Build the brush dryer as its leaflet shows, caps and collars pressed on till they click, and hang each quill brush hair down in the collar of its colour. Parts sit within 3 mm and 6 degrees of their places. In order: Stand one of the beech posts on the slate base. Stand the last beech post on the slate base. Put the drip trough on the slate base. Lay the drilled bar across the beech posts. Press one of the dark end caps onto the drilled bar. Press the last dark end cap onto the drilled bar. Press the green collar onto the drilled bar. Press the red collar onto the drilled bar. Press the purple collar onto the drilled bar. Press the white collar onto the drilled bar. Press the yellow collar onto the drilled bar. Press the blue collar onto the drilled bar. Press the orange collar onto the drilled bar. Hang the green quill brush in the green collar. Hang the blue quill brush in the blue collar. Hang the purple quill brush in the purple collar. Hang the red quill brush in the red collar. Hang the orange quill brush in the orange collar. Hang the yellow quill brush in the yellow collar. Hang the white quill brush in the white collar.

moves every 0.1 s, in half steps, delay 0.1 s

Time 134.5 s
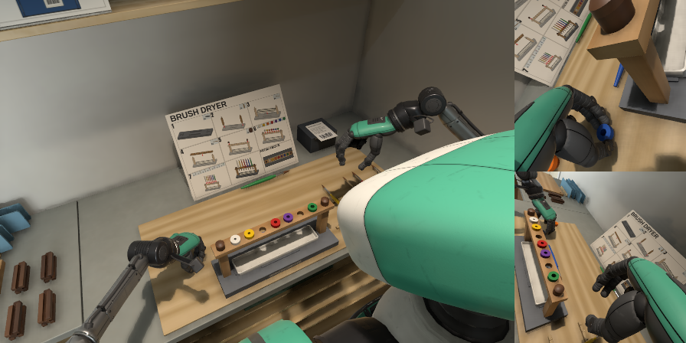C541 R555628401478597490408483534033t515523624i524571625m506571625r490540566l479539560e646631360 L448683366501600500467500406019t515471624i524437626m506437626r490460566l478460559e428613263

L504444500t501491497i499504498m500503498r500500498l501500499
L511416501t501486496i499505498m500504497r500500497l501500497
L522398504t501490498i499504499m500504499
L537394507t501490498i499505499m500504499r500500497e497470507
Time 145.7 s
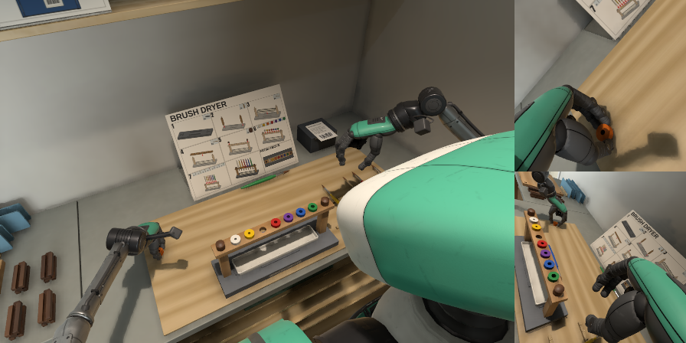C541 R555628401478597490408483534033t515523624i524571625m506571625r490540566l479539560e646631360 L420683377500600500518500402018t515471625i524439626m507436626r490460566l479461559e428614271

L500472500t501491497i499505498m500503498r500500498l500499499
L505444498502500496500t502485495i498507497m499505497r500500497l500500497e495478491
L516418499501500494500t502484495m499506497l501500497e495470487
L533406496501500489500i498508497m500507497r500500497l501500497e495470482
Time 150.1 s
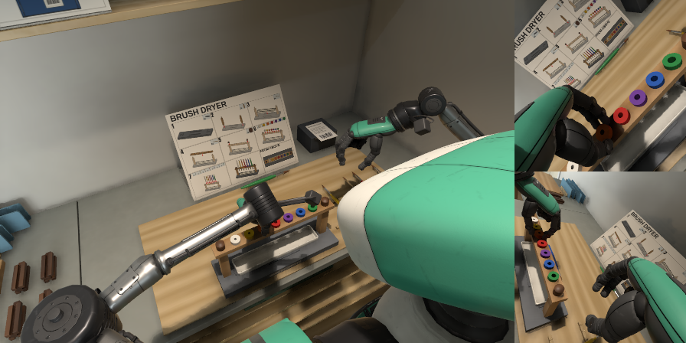C541 R555628401478597490408483534033t515523624i524571625m506571625r490540566l479539560e646631360 L497650369500600500518500402019t514471625i524438626m506435626r490457556l478458551e432604292

Lt500505500i500493500m500494500r500501501l500501501
Lt501506500i500492500m500494500r500501502
Lt501504500m500496500r500502506l501502505
Lr500501504l501501504
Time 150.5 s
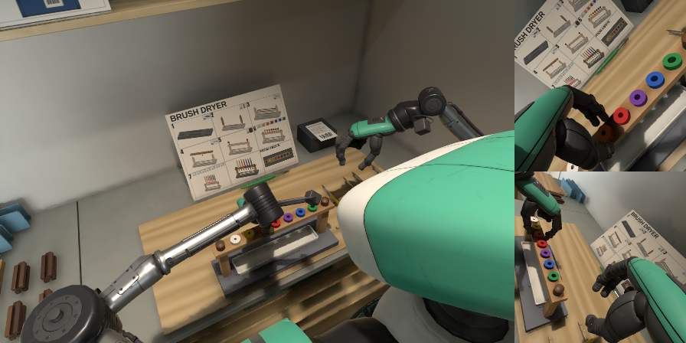C541 R555628401478597490408483534033t515523624i524571625m506571625r490540566l479539560e646631360 L497650369500600500518500402031t515476625i524431626m506429626r490458557l478459552e432604292

Lr500503504l501501506
Lr500501505
Ll500501504
Ll500500502
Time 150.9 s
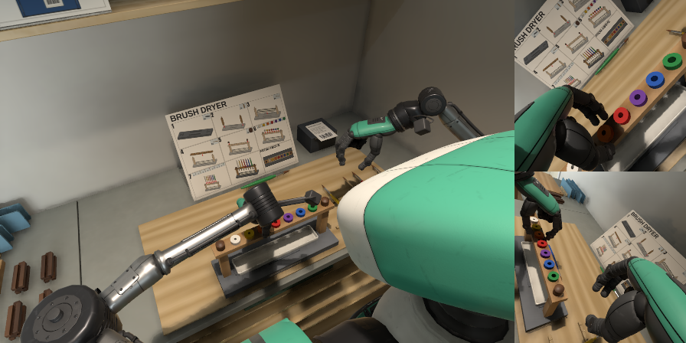C541 R555628401478597490408483534033t515523624i524571625m506571625r490540566l479539560e646631360 L497650369500600500518500402033t515477625i524429626m506429626r490460564l479461558e432604292

L500498500
L500488504r500500501
L498478513
L495482524
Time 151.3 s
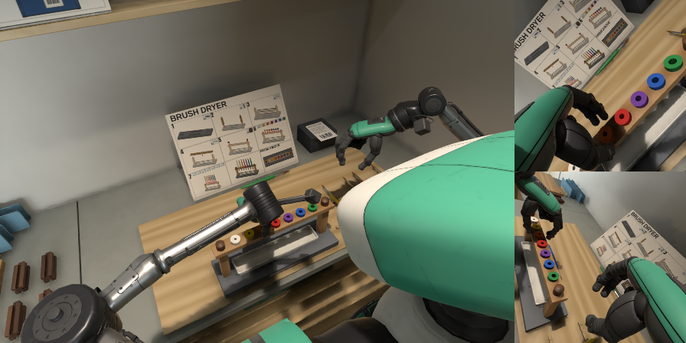C541 R555628401478597490408483534033t515523624i524571625m506571625r490540566l479539560e646631360 L497648370500600500518500402033t515477625i524429626m506429626r490460566l478461560e433604292

L491494531
L492508525
L497514510
L500516500
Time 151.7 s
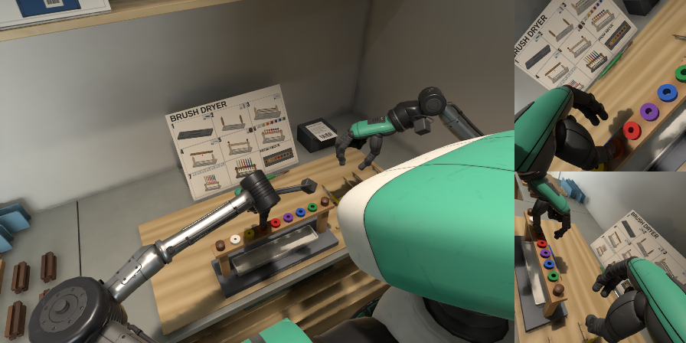C541 R555628401478597490408483534033t515523624i524571625m506571625r490540566l479539560e646631360 L495648375500600500518500402033t515477625i524429626m506429626r490460566l478461560e434604295

L501514498
hold
L498514499
hold
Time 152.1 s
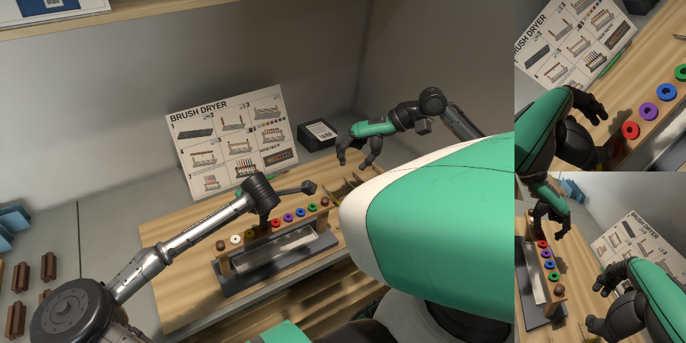C541 R555627401478597490408483534033t515523624i524571625m506571625r490540566l479539560e646631360 L495648375500600500518500402032t514476624i524429626m506429626r490460566l478461560e434604295

L498514499
R496502505t500502500i500497500m500497500 L498510499500500500500
R475516519501506498500t500504500i500495500m500496500 L496486498501502498500e495488491
R451532536502512496500m500496500 L489460495504506497500t501502501
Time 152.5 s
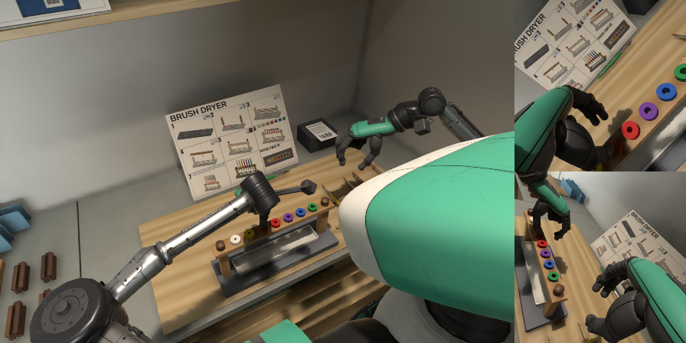C541 R554628401478597490408483535031t515524624i524569625m506569625r490540566l479539560e646631360 L495648375501600500517499402032t515476624i524429626m506429626r490460566l478461560e434604295

R432542549503518495500i499499500m500499500 L465440481508514497500t501501500
R423548554503522493500t501507499i499497499m500496499r500500498l500500499 L440442464509524495500
R418550556503526493500t500499500i500499500m500499500r500500501l501500500 L417450451511530492500t500499500
R415552557504530491500t500503499i500497499m500497499r500500499l500500499 L406462446510532489500
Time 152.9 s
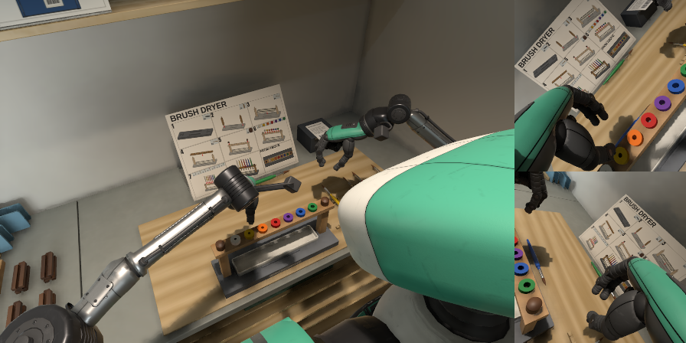C541 R541637412482598493412487546021t515529624i523565625m506565625r490540565l478539559e636633366 L487638371504600504505504400033t516478624i524429626m506429626r490460566l478461560e430601284

R416552559504532491500t500498501i500501501m500502501r500500501l500500501 L401472443509534486500
R418552560504532491500 L400476445509534486500
R419554561502532492500 L399476447509534486500
R419554558503532490500i500501500 L404476447507532486500
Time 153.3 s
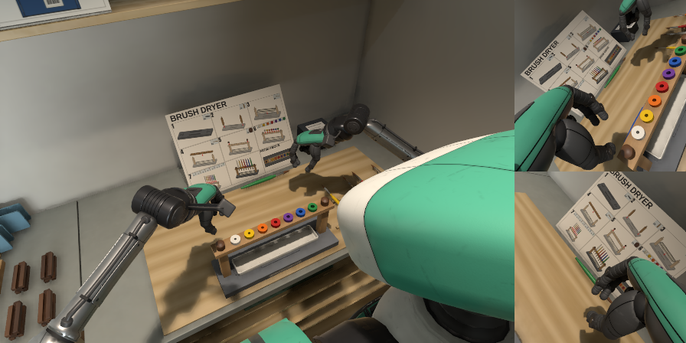C541 R524648424487599498423492564024t515528624i523566626m506566626r490540566l478539560e619637373 L468632360514599509483512402033t515477625i524429626m506429626r490460566l478461560e427601256

R419554558503532490500 L415478455506524487500
R419556558503530490500 L435482464504518491500
R420558559502530492500 L463492480
R423560558502528492500
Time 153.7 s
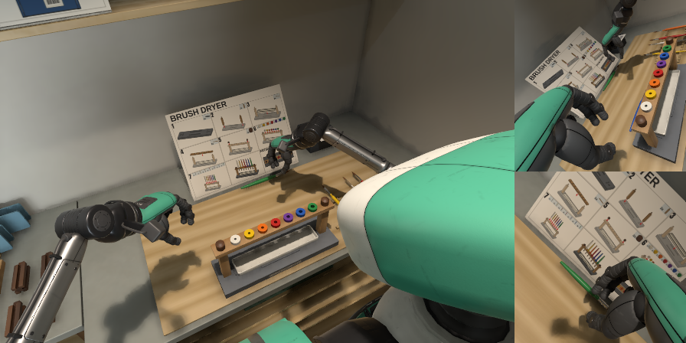C541 R508660435495600499438497578025t515527625i523567626m506567626r490540566l478539560e599636376 L452627351522597511469518407033t515477625i524429626m506429626r490460566l478461560e430599242

R424564557501528494500
R431568551501524494500
R452566535503518495500
R475558519502512496500
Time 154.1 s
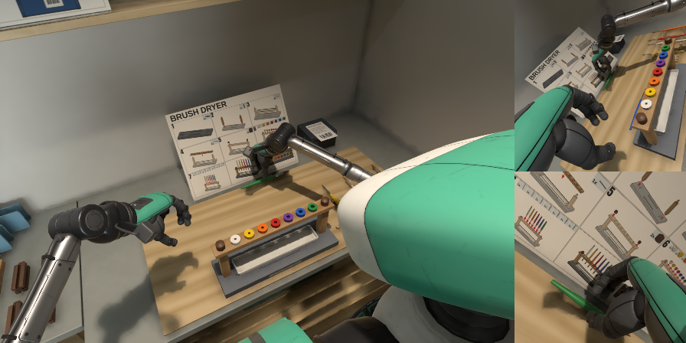C541 R493673446500600499452501588025t515527625i523567626m506567626r490540566l478539560e576631375 L451627351522597511469518407033t515477625i524429626m506429626r490460566l478461560e430599241

R492536507 L501498498
hold
R500502500
hold
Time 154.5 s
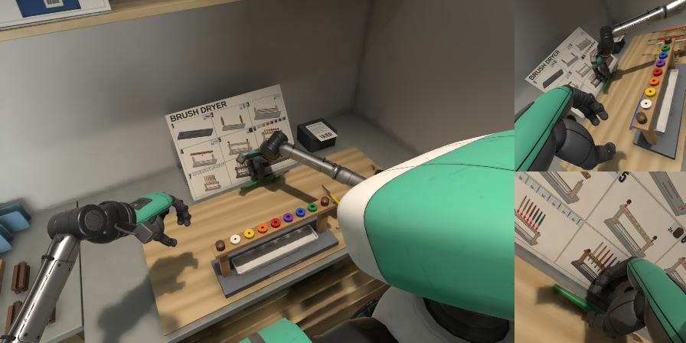C541 R491679448501600499455501589025t515527625i523567626m506567626r490540566l478539560e568628372 L451627351522597511469517407033t515477625i524429626m506429626r490460566l478461560e430599241

hold
R499514497502502501500
R501528498502504501500
R501534498500504500500
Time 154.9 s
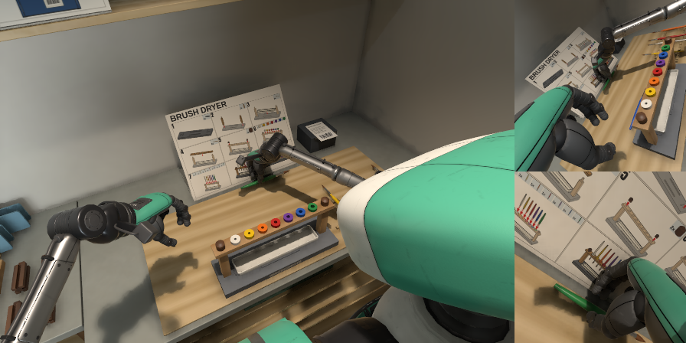C541 R491681447501600500456500590025t515527625i523567626m506567626r490540566l478539560e568629372 L451627351523597511469518407033t515477625i524429626m506429626r490460566l478461560e430599241

R501528498
R501518498
hold
hold
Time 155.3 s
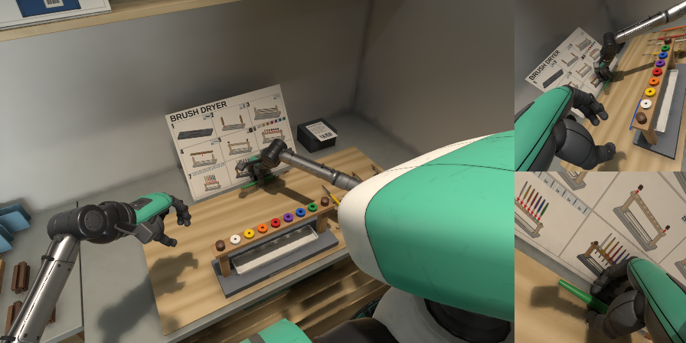C541 R491685447500600500457500590024t515528624i523567626m506567626r490540566l478539560e567630371 L451627351522597511469518407033t515477625i524429626m506429626r490460566l478461560e430599241

hold
R502504501t500503500i500496500m500496500
R502502501t500505500i500494500m500494500
Ri500494500m500494500
Rt500506500i500494500m500494500
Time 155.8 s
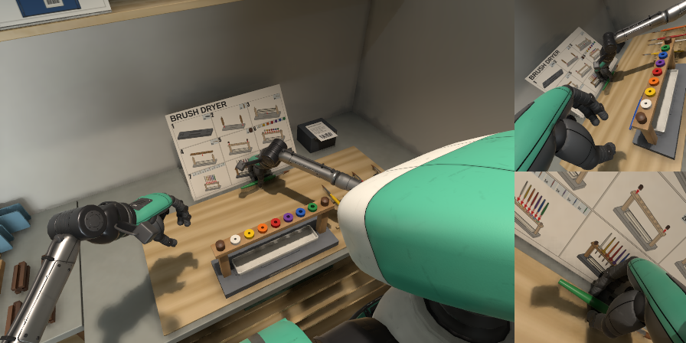C541 R491685447501600500457500590018t515529625i523562626m506563626r490540566l478539560e567630371 L451627351523597511469518407033t515477625i524429626m506429626r490460566l478461560e430599241

R500502500t500505500i500494500m500499499
Rt500505500i500494500
Rt500503499i500497499m500495498
Rt501509497i499496498m500493498r500500498l501500498
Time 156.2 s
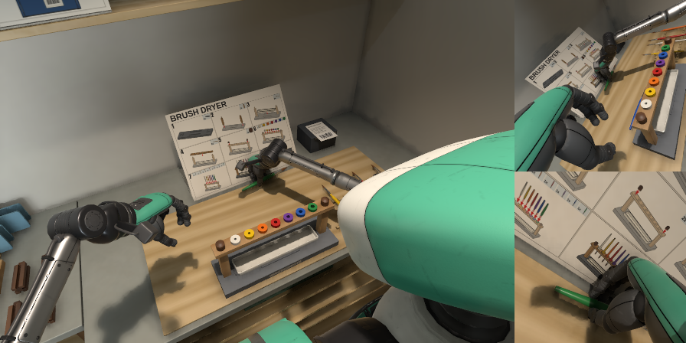C541 R491685447501600500457500590012t515533625i524557626m506561625r490540566l478539560e567630371 L451627351522597511469518407033t515477625i524429626m506429626r490460566l478461560e430599241

Rt502514495i498494497m500491497r500500497l501500497
R502502501t502516494i498493497
R502498501t502516495r500500497l501500497
R502490501t502515495r500500497
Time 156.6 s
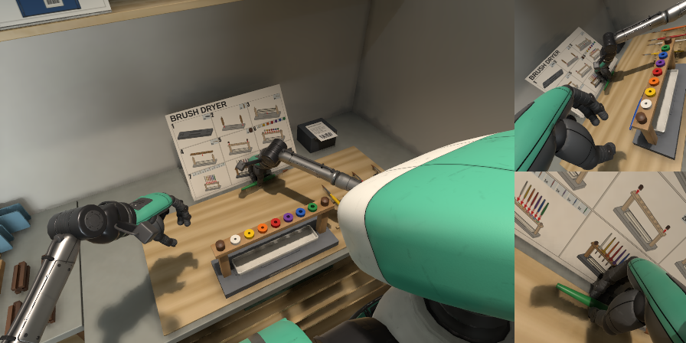C541 R491685447501600500457500590009t515534624i523557625m507559625r490540563l479539557e567630371 L451627351523597511469518407033t515477625i524429626m506429626r490460566l478461560e430599241

R500482500m499493497l501500497
R500476500r500500497
R500482500l500500498
Rr500501497l500501498
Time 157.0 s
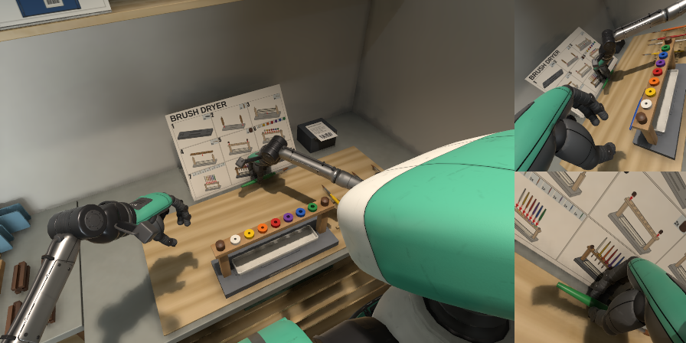C541 R491681447501600500457500590009t515534624i523557625m506559625r490540560l480539554e568630371 L451627351523597511469517407033t515477625i524429626m506429626r490460566l478461560e430599241

hold
hold
R510472485496496509500r499501499l500501499
R522444468490492520500
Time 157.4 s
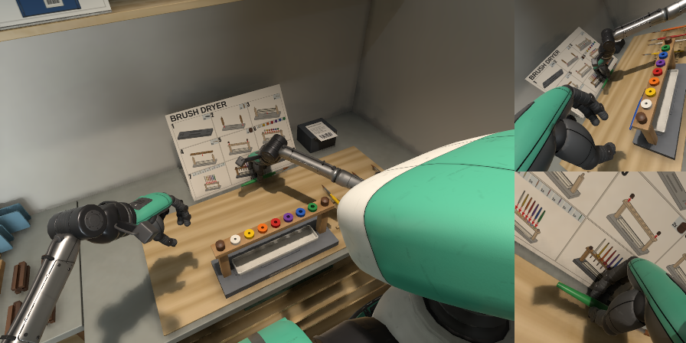C541 R491681447500600500457500590009t515534624i523557625m506559625r491540558l479540552e568629372 L451627351523597511469517407033t515477625i524429626m506429626r490460566l478461560e430599241

R537430456487490527500
R542430449483488532500r500501499l500501499e594538508
R540434448482486533500
R537440451480486532500
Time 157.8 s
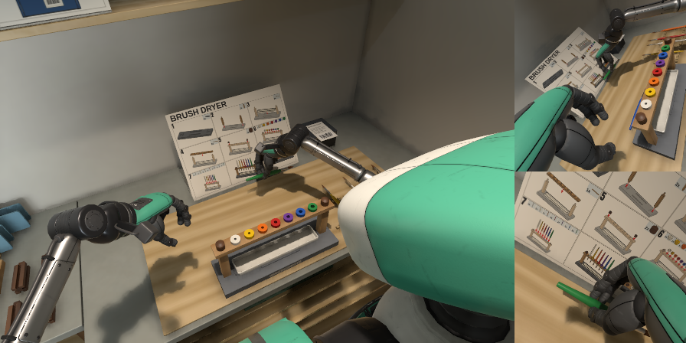C541 R497667438481598490451499587009t515534624i523557625m506559625r490542557l478541551e585637374 L451627351523597511469518407033t515477625i524429626m506429626r490460566l478461560e430599241

R533444454478486532500t501515495r500502499
R535446455478486532500
R534448457476486531500
R533450458476486531500
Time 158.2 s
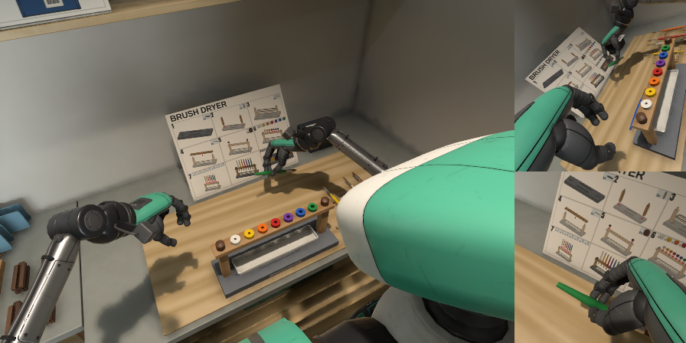C541 R504656428462589475443499582009t515534624i523557625m506559625r490543556l478542551e598643372 L451627351523597511469518407033t515477625i524429626m506429626r490460566l478461560e430600241

R531450459475486533500
R531452459474486532500
R531454459474486530500
R529454458475486528500
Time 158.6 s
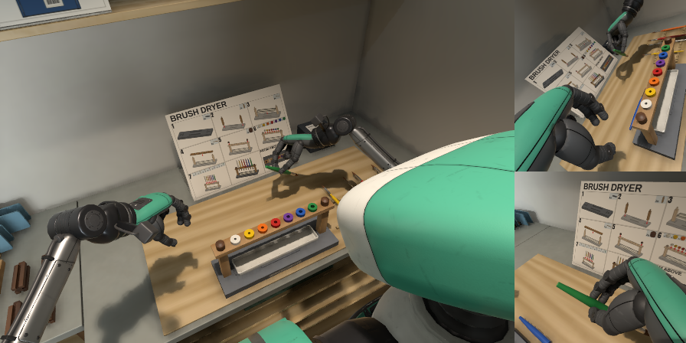C541 R509645419447573456436500577009t515534624i523557625m506559625r490543556l478542551e605647369 L451627351523597511469518407033t515477625i524429626m506429626r490460566l478461560e430600241

R529454458473486529500
R529452458471486528500
R530452457471486528500
R531454455472486526500
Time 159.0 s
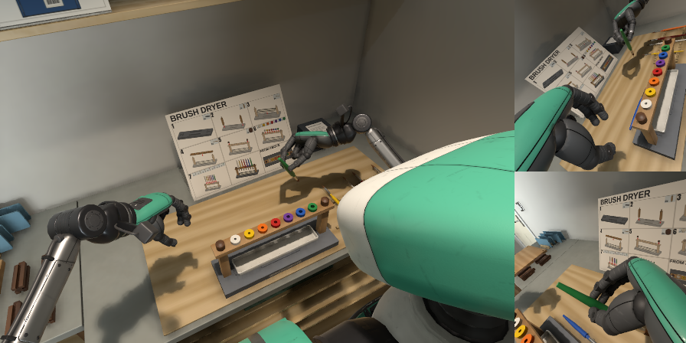C541 R515635410439552440430500571009t515534624i523557625m506559625r490543556l478542551e608650365 L451627351523597511469517407033t515477625i524429626m506429626r490460566l478461560e430600241

R532454453472486526500
R530452452472486526500
R531448449470486525500
R533448445471486524500
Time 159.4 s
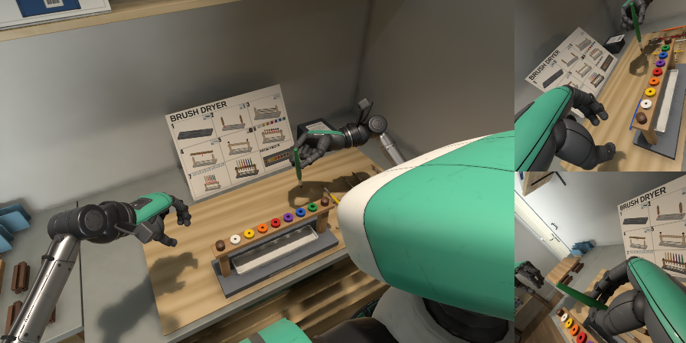C541 R521625400438528427424500565009t515534624i523557625m506559625r490543556l478542551e610655360 L451627351523597511469517407033t515477625i524429626m506429626r490460566l478461560e430600241

R534452443473486520500
R532462447476488517500
R525486461482490514500
R516508477487494509500
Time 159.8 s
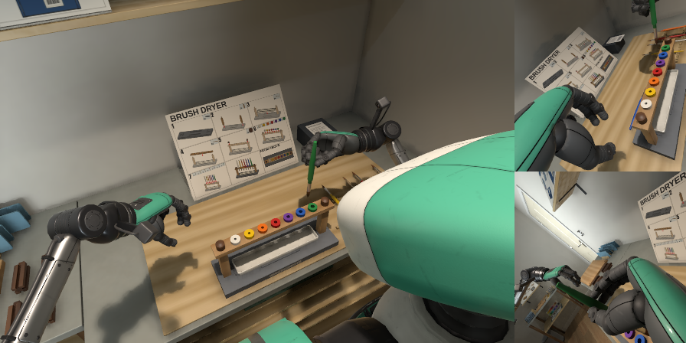C541 R528615389442506419419500558009t515534624i523557625m506559625r490543556l478542551e612659354 L451627351523597511469518407033t515477625i524429626m506429626r490460566l478461560e430600241

R507512490
hold
hold
R499500502499498497500
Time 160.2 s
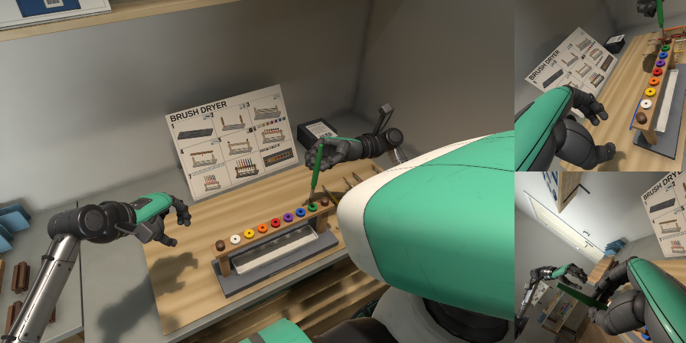C541 R529616387443500418418500557009t515534624i523557625m506559625r490543556l478542551e612662350 L451627351523597511469517407033t515477625i524429626m506429626r490460566l478461560e430600241

R500500504495500496500
R502500505495500493500
R502500505495500493500
hold
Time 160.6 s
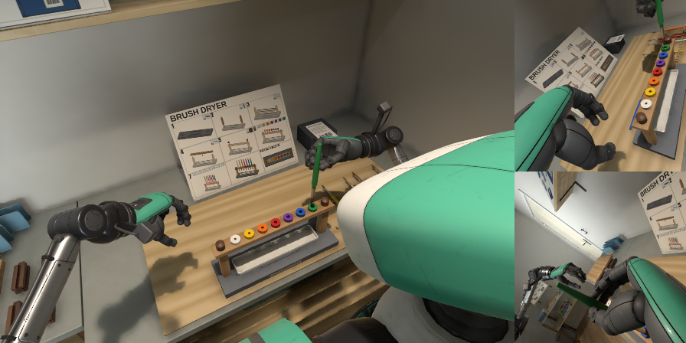C541 R529616387443500418418505556009t515534624i523557625m506559625r490543556l478542551e613661351 L451627351523597511469517407033t515477625i524429626m506429626r490460566l478461560e430600241

hold
hold
R500502500
R500508500
R501514498
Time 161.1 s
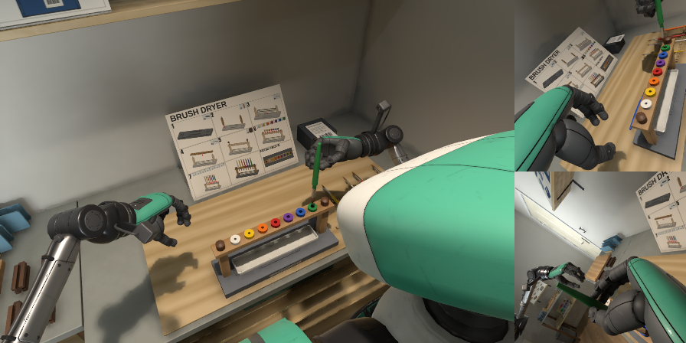C541 R529617388444500417418506556009t515534624i523557625m506559625r490543556l478542551e613661352 L451627351523597511469517407033t515477625i524429626m506429626r490460566l478461560e430600241

R501520498
R500522500
R500526500
R500532500i500493498m499492497
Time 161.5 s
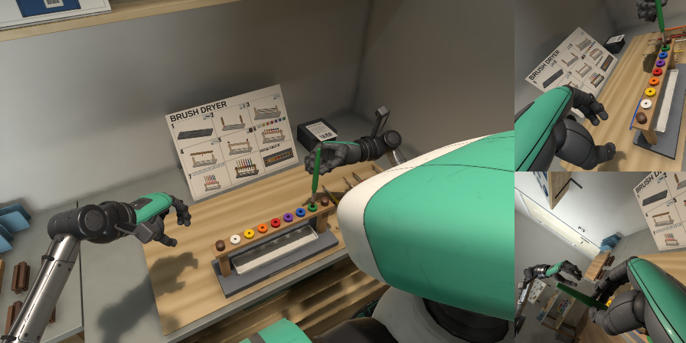C541 R529621388444500417418506556009t515534624i523557625m506559625r490543556l478542551e613662350 L451627351523597511469517407033t515477625i524429626m506429626r490460566l478461560e430600241

R500540500
R500544500
R500544500
R500540500
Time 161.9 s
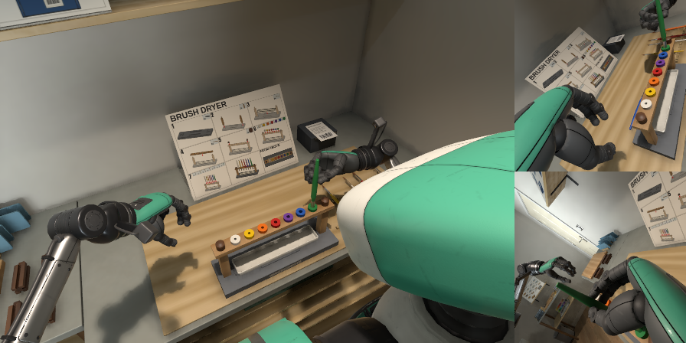C541 R529629388444500417418506556009t515534624i525557626m505558625r490543556l478542551e614663347 L451627351523597511469517407033t515477625i524429626m506429626r490460566l478461560e430600241

R500536500
R500530500
R500520500
R500510500
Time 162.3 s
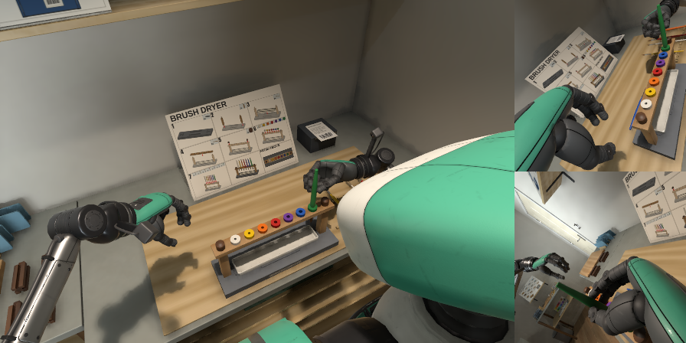C541 R529636388444500417418506556009t515534624i525557626m505558626r490543556l478542551e614665344 L451627351523597511469517407033t515477625i524429626m506429626r490460566l478461560e430600241

hold
hold
Rt501511497i498495498m500494497
Rt500504499i499498499m500498499
R500498500t500499500i500501500m500501500
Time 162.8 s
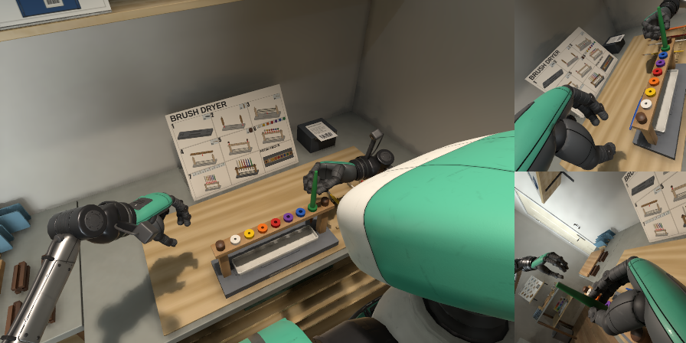C541 R529637388444500417418506556009t515534624i524557626m506558625r490543556l478542551e614665344 L451627351523597511469517407033t515477625i524429626m506429626r490460566l478461560e430600241

Rt500499500i501501500
Rt500498500i501502500m500502500
Rt500498500i500503500m500503500
Rt500495500i500507500m500506500r500499501l500499501
Rt500497500r500499502
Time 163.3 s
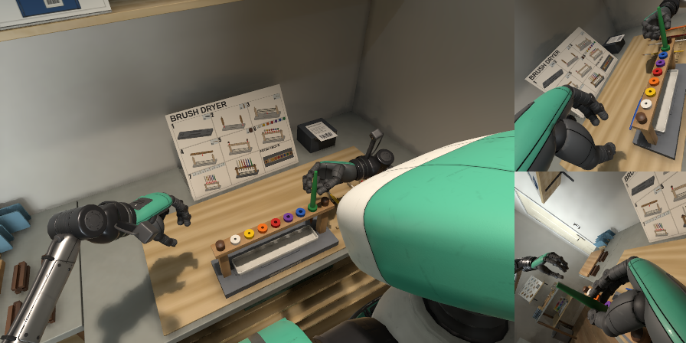C541 R529637388444500417418506556015t515531624i525559626m506561626r490543556l478542551e614665344 L451627351523597511469517407033t515477625i524429626m506429626r490460566l478461560e430600241

Ri499504500r500498506l500498505
Rr500499504
Rm501500500r500499507
Rr500499505l501499503
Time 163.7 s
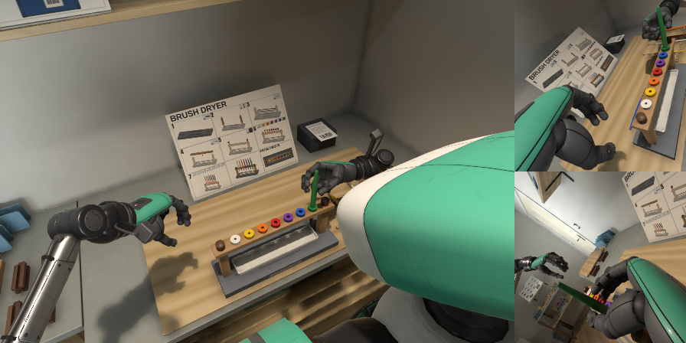C541 R529637388444500417418506556023t515528624i524565626m506566626r490541560l478540555e614665344 L451627351523597511469517407033t515477625i524429626m506429626r490460566l478461560e430600241

R502500501r500499504
R508500511l501499502
R517498524504500500500l500500502
R521496530517500497500
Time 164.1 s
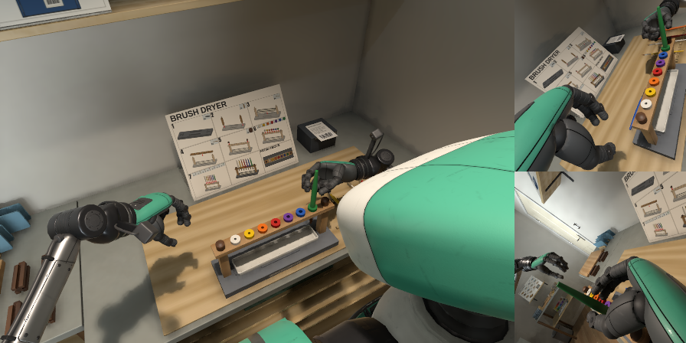C541 R530637388444500417418506556023t515528624i524565626m507566626r490540565l479538558e614665344 L451627351523597511469518407033t515477625i524429626m506429626r490460566l478461560e430600241

R524492529529500492500
R524488523536500491500
R525486517540500490500
R525486512540500490500
